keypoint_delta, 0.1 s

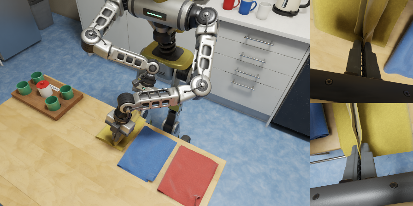R -65 832 760, -30 86 -41, -86 -5 51, 3. L -159 836 592, -29 96 -7, 84 21 -50, 4. Base. Camera 1691, 1 72 69, 100 -1 0

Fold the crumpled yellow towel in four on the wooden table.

R503502498493500505501500500 L505502497490499506497500501 B500500500
